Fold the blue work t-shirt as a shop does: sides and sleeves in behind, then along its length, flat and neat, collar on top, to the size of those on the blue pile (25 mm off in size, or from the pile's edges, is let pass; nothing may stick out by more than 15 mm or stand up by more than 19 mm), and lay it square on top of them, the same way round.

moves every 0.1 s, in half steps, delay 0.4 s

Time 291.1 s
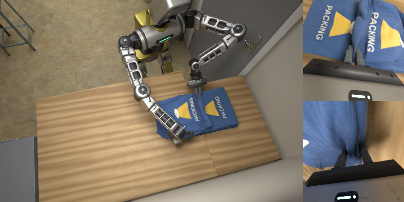C567 R540801320496598517523518404040e492736362 L582784379524576440404508473008e625711446

R499506494500500500496
R501506493
R501506493500500500494
R501506493
hold
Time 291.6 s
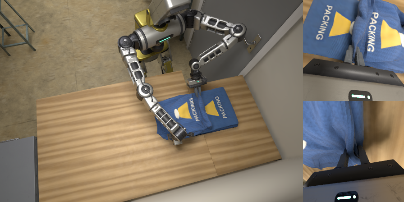C567 R540801319496598517523517404026e497737364 L582784380524576440404508473008e625711446

hold
Re513500505
hold
hold
hold
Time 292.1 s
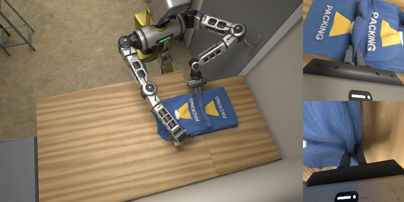C567 R540801318496598517523518404020e501737366 L582784380524576440404508473008e625711446

R500500496496500500503
R500498496490500498507
R500496496486500497500
R500490496486500497506
R501488493485500496500
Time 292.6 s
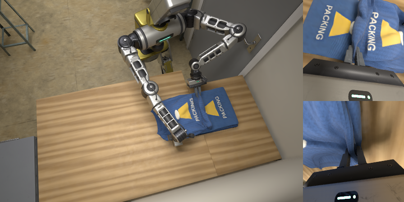C567 R540801318496598517523518404020e503737367 L582785380524576440404508473008e625711445

R503488492485500496510
R501490488483500496500
R503488486483500496513
R502490480485500496500
R505490476485500496504
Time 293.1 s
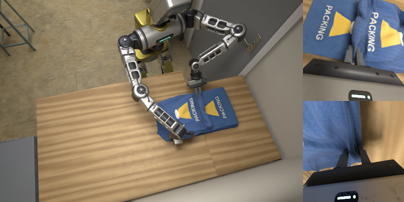C567 R540800316498600506524506403033e489734361 L582784379523576440404508473008e625711445

R505494476485500496500
R504496479488500497500
R503500481492500497500
R504502483493500499500
R503504488
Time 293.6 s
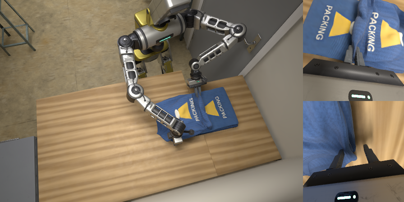C567 R541797312502600490524490403060e483731360 L582784379524576440404508473008e625711445

R502504490497500499500
R500504491497500499500
R501504493
R500502496
hold
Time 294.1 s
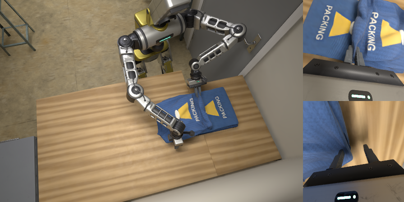C567 R542797307504598483523482404060e483731360 L582784379524576440404508473008e625711445

hold
R500502500
R500506500
R500510500
R500510500
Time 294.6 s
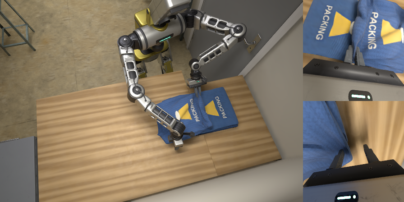C567 R542797305504598482523481405060e484732360 L582784379524576440404508473008e625711445

R500510500
R499512498
hold
hold
R500510500
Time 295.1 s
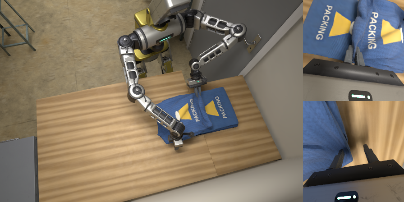C567 R542799305504598482523481405060e485732360 L582784380524576440404508473008e625711445

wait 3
R500500500
R500496500
R500492500497502499500
R500486500
R500480500500504500500
R500478500500506500500
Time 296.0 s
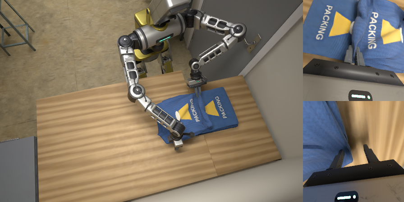C567 R542799305504598482523481405060e485732360 L582784380524576440404508473008e625711445

R501478502499506498500
R499478503499506498500
R499476503499506498500
R501474502501508497500
R502476504501510497500
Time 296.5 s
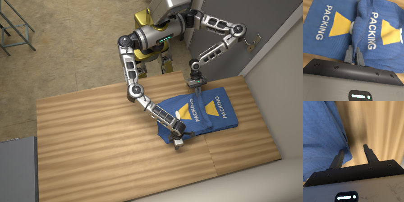C567 R543794306504598481520480404060e483730359 L582784379524576440404508473008e625711445

R502476505501512497500
R506474508501516497500
R507472510500520496503
R510474513499522494500
R510474513499526494500
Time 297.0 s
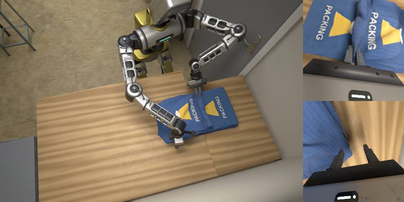C567 R543788307505598481512480403060e481726359 L582784379524576440404508473008e625711445

R513474516500530491500
R517474519500532491500
R515474520500532491500
R517476519500532489503
R517478519500534489500
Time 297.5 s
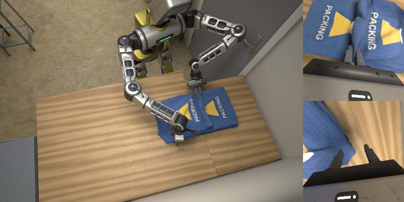C567 R544781309505598480493480402063e481723359 L582784379524576440404509473008e625711445

R517480519500534491500
R517482519500532491500
R517484519500530491500
R516486517502528490500
R519486518502528490500
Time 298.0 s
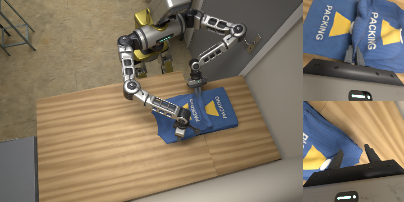C567 R549774314508597477461482410066e480720359 L582784379524576440404509473008e625711445

R519486518500528491500
R516486517500528491503
R516488517500528491500
R518490516500528491500
R518492516500526491500
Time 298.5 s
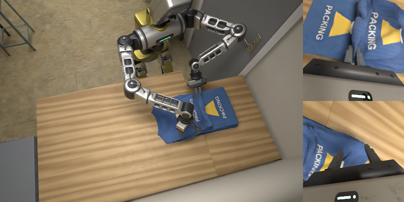C567 R554770319510597476436488424066e481718360 L582784379524576440404509473008e625711445

R518492516502524490500
R518492516503524492500
R516494517501522493500
R515494515501520493500
R516496512501520493500
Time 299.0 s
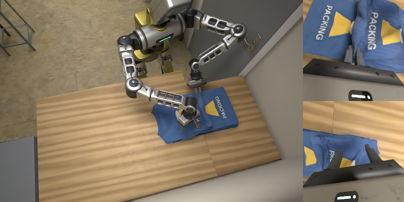C567 R558767324512596473417494444069e483716360 L582784379524576440404508473008e625711445

R516496512501520493500
R514496511499518494500
R511496510499516494500
R511498510500512496500
R507500506501508497500
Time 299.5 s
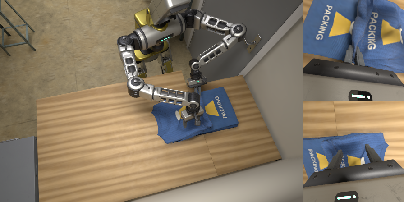C567 R563765329513595472407502464069e486715361 L582784379524576440404509473008e625711445

hold
hold
R500500500
hold
hold
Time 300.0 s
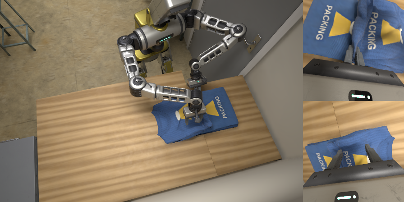C567 R566764331514595471403506475069e488715362 L582784379524576440404508473008e625711445

hold
R500498500e498498501 L500498500e502502504
Re499502503 Le501504506
Re499508503 Le499504507
Re501514502 Le500508509
Re502516504 Le500510511
Re502518504 Le501514513
R500498500e502520505 Le499514513
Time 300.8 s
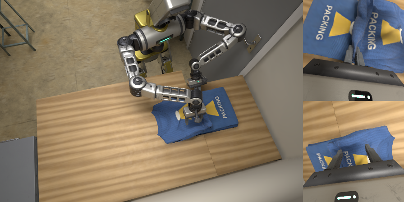C567 R566764331514595471403506476069e488715362 L582784379523576440404508473008e625712446

Re502522505 Le499514513
Re504524505 Le497514514
Re505522507 L502498499e500516515
Re505522507 Le500520515
Re505522507 Le499520513
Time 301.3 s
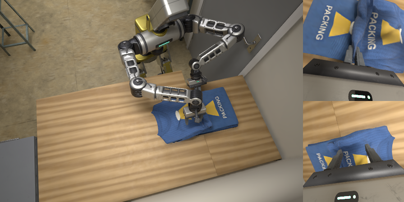C567 R566764331514595471403506476069e488720363 L582784379523576440404508473008e626715449

Re506520508 Le497518514
Re506518508 L500500500e497516512
R500502500e505516507 Le498514510
Re504514505 L500502500e499512507
R500502500e502512504 Le498510505
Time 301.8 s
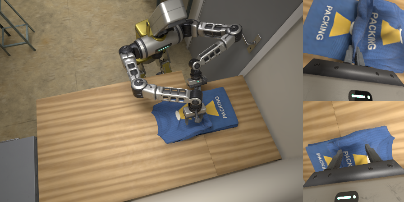C567 R566764331514595471403506476069e490726365 L582784379523576440404508473008e625720453

Re502506504
hold
hold
hold
R497502499 L499502498 B500500501
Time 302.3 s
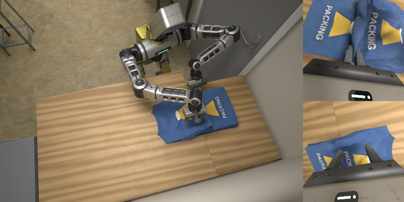C567 R566764331514595471403506476069e491730367 L582784379523576440404508473008e625724455

R492502497 L497502497499502498500 B500500505
R491500495500502500500 L494500496 B500500509
R492500497 L494500496502502499500 B500500512
R492500497500502500500 L496500495 B500500511
R492500497 L496500495500502500500 B500500507
R487500495500502500500 L493500494
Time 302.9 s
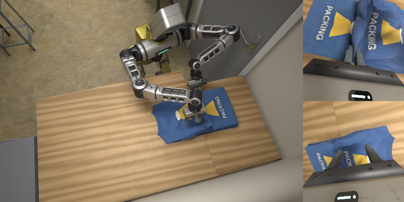C567 R566764331514595471403506475069e491730367 L583784380524576439404509473008e625724456

R484500494500504500500 L491500493499502498500 B500500501
R484500494500504500500 L488500492499504498500 B500500502
R489500496 L493500494 B500500504
R492500497500502500500 L494502496 B500500506
R491502495 L494502496500502500500 B500500508
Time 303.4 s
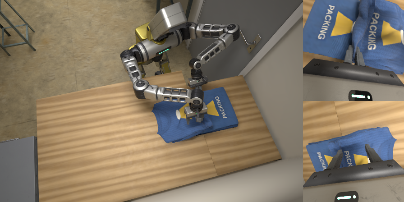C567 R567764331514595471403506475069e492730365 L583784380524576440404509473008e624724457

R489502494500502500500 L493500494 B500500509
R487500495500504500500 L492498492502502499500 B500500510
R482500495 L490500491502504499500 B500500512
R480500494500504500500 L487500490500504500500 B500500513
R478500490500504500500 L486500489499504498500 B500500513
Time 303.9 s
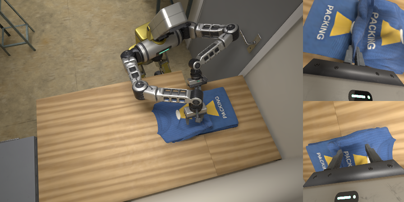C567 R567764331514595471404506474069e491730364 L583785380524576440404509473008e624725458

R476500489500506500500 L485500487499504498500 B500500514
R474500490500506500500 L484500488500506500500 B500500515
R472500490500506500500 L484500488500506500500 B500500516
R471500489500506500500 L483500486500506500500 B500500517
R470500487500506500500 L480500485501506497500e488494483 B500500517
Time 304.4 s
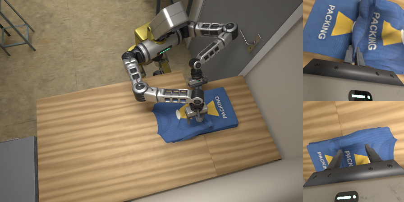C567 R568764332514595471404507474069e492731362 L584784381525576440404509472008e623725460

R468500488500506500500 L480500485501506497500e486492482 B500500517
R466500487500506500500 L479500483499506498500e488496483 B500500518
R466500487500506500500 L479500483500506500500e490500482 B500500518
R466500487500508500500 L479500483500506500500e490500482 B500500517
R466500487500508500500 L477500482500506500500e489500481 B500500517
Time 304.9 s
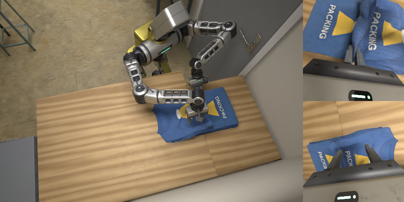C567 R569764332515595471404507473069e492731358 L585785381525576440405509472008e620724463

R466500487501508502500 L477500482499506498500e489500481 B500500517
R468500486501506502500 L479500483499506498500e490498482 B500500517
R468500488500506500500 L480498485500506500500 B500500516
R468500488500506500500 L480498485500506500500 B500500515
R468500488500506500500 L480500485502506499500 B500500514
